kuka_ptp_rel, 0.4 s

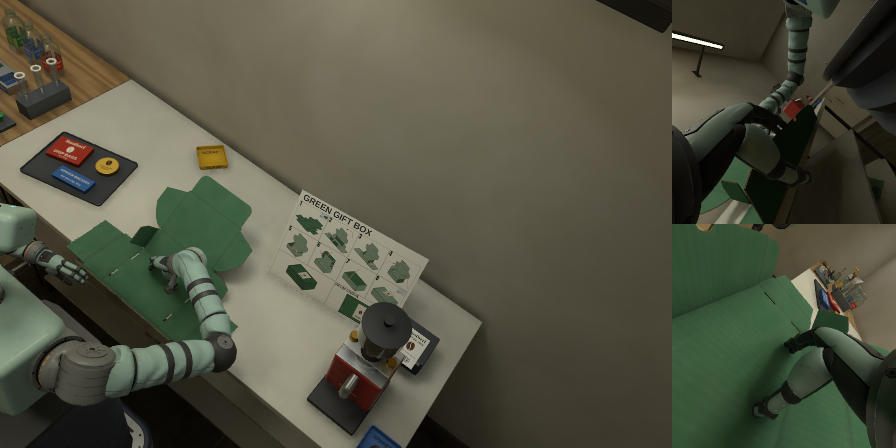R joints 58 39 -63 95 100 -61 -16, 438 -19 873, 1 3 -100, 3 100 3, 81, tips 13 -10 102, 18 90 104, 4 90 105. L joints -18 41 -12 129 124 -55 -66, 256 127 911, 22 -68 -70, -19 68 -71, 66, tips 12 0 104, 18 -79 105, 3 -79 105. Torso joints 280. Base. Camera -137 -732 2316, 59 24 -77, 57 -80 19

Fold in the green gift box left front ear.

R: GRIP(72.2)
L: PTP_REL {A1 0.44, A2 11.13, A3 3.26, A4 3.62, A5 -9.24, A6 -3.64, A7 2.62}
L: GRIP(66.4)
L: SET_thumb({thumb_x 0.9, thumb_y -0.3, thumb_z 0.1})
